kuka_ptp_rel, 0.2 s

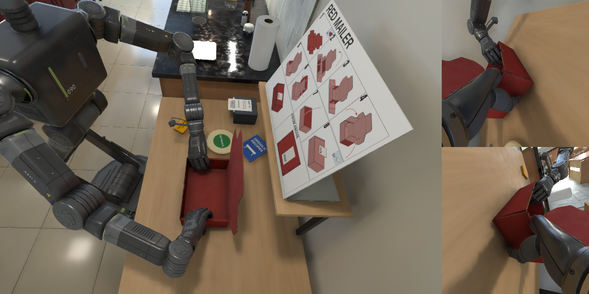R joints 48 23 -15 41 77 -88 -129, 576 -250 820, 40 26 -88, -37 92 11, 24, tips 15 27 124, 21 67 125, 4 67 125, -12 67 121, -27 70 109. L joints 66 28 -95 89 65 -24 -23, 494 -16 824, 36 -11 -93, -11 98 -16, 3, tips 14 -41 123, 20 -60 125, 4 -59 125, -13 -59 122, -27 -60 109. Torso joints 334. Base. Camera 636 -464 1647, -8 56 -82, 97 25 7

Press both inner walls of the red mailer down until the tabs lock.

R: PTP_REL {A1 1.41, A2 -0.31, A3 0.91, A4 -3.91, A5 1.48, A6 -1.18, A7 -2.03}
R: GRIP(20.9)
R: SET_thumb({thumb_x 0.1, thumb_y -2.0, thumb_z 0.9})
R: SET_index({index_x 0.0, index_y -0.6, index_z 0.8})
R: SET_ring({ring_x 0.0, ring_y -2.4, ring_z 0.0})
R: SET_little({little_x 0.0, little_y -3.3, little_z 0.0})
L: PTP_REL {A1 -0.06, A2 0.06, A3 0.05, A4 0.12, A5 -0.21, A6 -0.03, A7 0.14}
L: GRIP(0.0)
